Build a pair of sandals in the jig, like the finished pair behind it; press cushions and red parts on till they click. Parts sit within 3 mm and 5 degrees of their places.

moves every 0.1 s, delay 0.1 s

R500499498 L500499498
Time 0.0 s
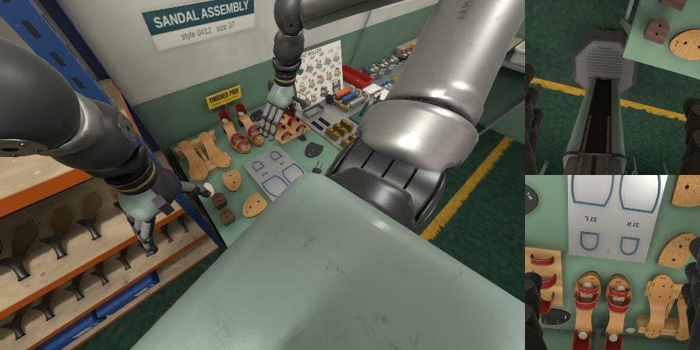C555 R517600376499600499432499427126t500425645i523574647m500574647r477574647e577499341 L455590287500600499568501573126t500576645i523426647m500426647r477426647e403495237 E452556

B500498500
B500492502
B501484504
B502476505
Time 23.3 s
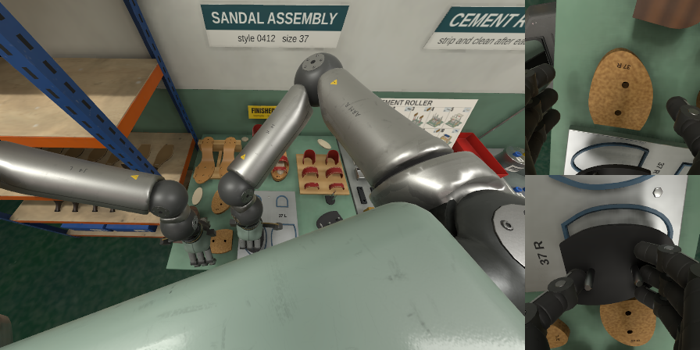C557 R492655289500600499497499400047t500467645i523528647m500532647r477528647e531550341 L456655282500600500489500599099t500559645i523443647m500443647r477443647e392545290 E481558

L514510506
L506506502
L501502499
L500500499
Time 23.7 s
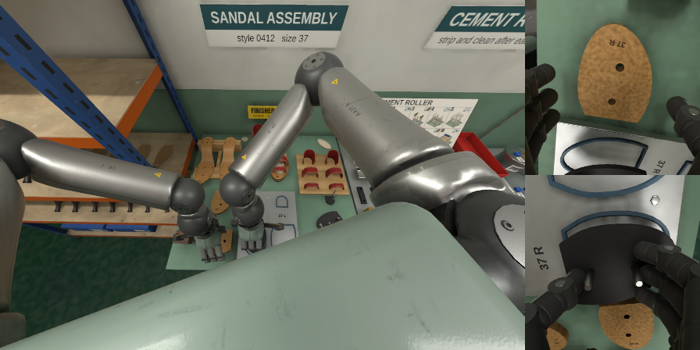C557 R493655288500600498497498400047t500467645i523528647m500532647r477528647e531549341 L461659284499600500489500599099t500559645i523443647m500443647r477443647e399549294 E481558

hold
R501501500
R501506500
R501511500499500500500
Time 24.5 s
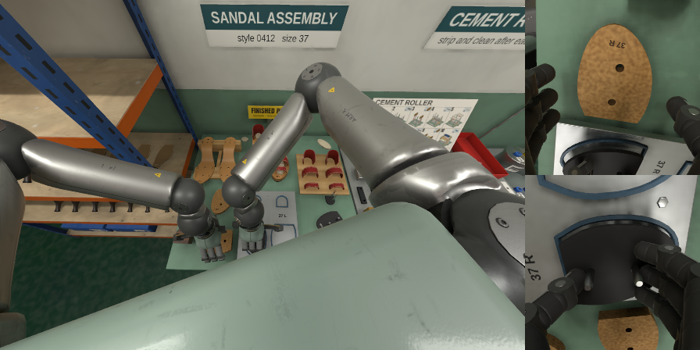C557 R493661289501600497497497400047t500467645i523528647m500532647r477528647e532554341 L461659285499600500489500599099t500559645i523443647m500443647r477443647e399549294 E481558

R500504499
R501503499
R501503499
R500502499
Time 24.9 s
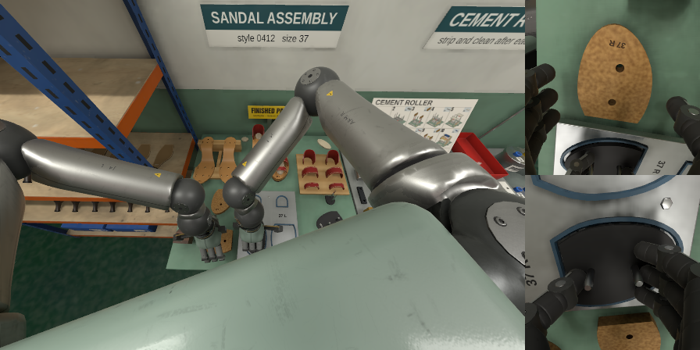C557 R493663289501600497497497400047t500467645i523528647m500532647r477528647e532556341 L461659285499600500489500599099t500559645i523443647m500443647r477443647e399549294 E481558

R500501499
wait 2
Rt500501500m500498500
R501499499t500501500m500500501
Rt500499500i500501500m500501500r500501500
hold
Rt500498500i500502500m500501499r500502500
R500498499t500498500i500502500m500501500r500502500
R500492499t500495500i500506500m500505500r500506500
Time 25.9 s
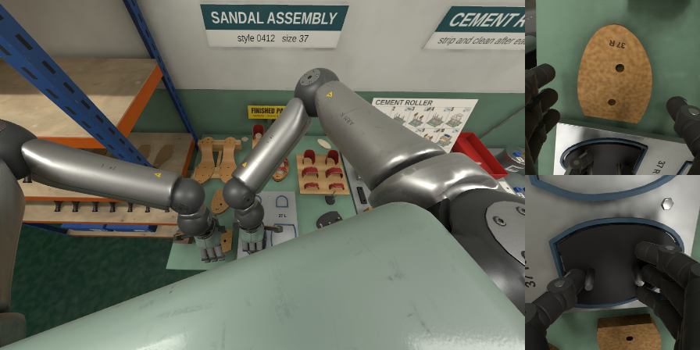C557 R493664289500600497497497400049t500466645i523529647m500534647r477529647e532557341 L461659285499600500489500599099t500559645i523443647m500443647r477443647e399549294 E481558

R500485499t500492500i500510500m500507500r500510500
R501480499i500510500r500510500
R501479500m500503499
R500481499502500500500
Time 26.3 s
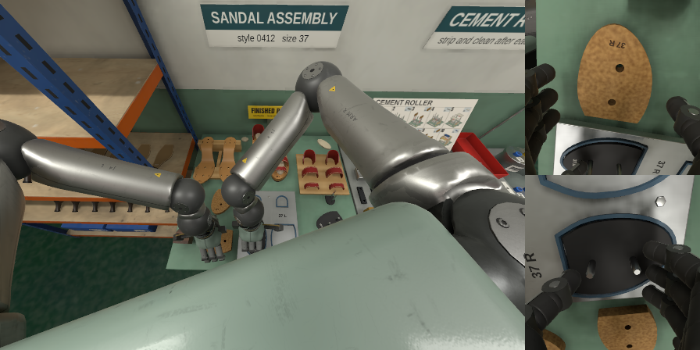C557 R493658289500600497497497400061t500461645i523537647m500539647r477537647e532553342 L461659285499600500489500599099t500559645i523443647m500443647r477443647e399549294 E481558

R500486499503499501500
R500492498
R500497499501500500500
R501499499
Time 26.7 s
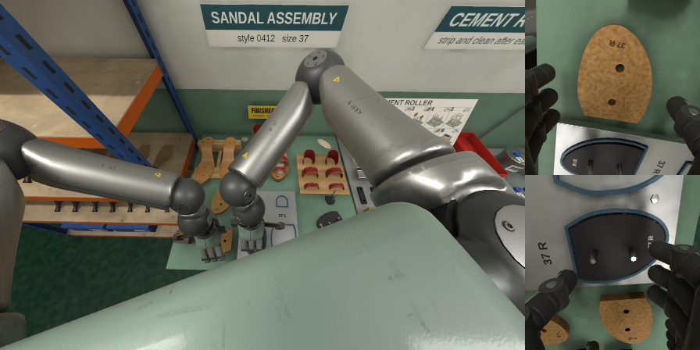C557 R493652289500600500498499400064t500458645i523540647m500540646r477540647e531548342 L461659285499600500489500599099t500559645i523443647m500443647r477443647e399549295 E481558

hold
L501498499
L501493499
L500489499
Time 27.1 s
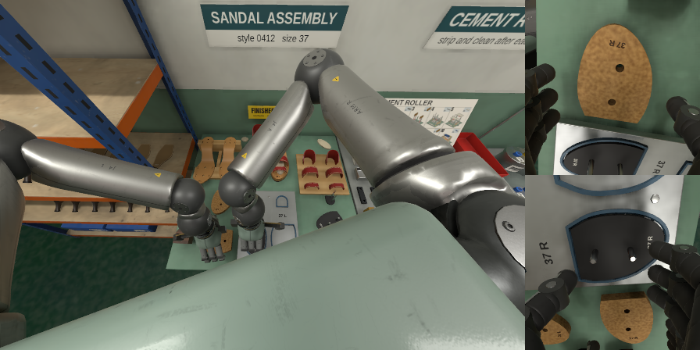C557 R493652289500600500498500400064t500458645i523540647m500540646r477540647e531548341 L461658285499600500489500599099t500559645i523443647m500443647r477443647e399549294 E481558

L500487499
L501488499
L501492499
hold
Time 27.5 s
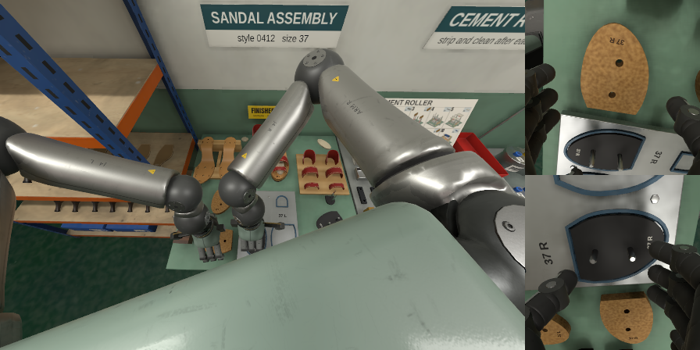C557 R493652289500600500498500400064t500458645i523540647m500540646r477540647e531548341 L461654285499600500489500599099t500559645i523443647m500443647r477443647e399545294 E481558

hold
hold
B496499495
B484498482
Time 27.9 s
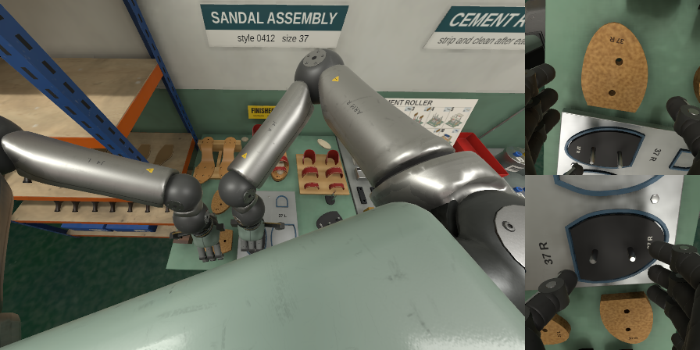C557 R493652289500600500498500400064t500458645i523540647m500540646r477540647e531548341 L461653284499600500489500599099t500559645i523443647m500443647r477443647e398545294 E481558

B468498464
B455498450
B448497442
B448497442
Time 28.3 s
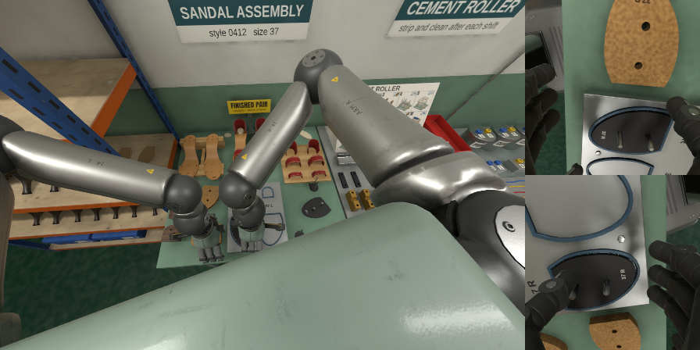C558 R493652287500600500498500400064t500458645i523540647m500540646r477540647e527548343 L461653283499600500489500599099t500559645i523443647m500443647r477443647e397545293 E481558

R499500501 B455498449
B468499463
B484499480
hold
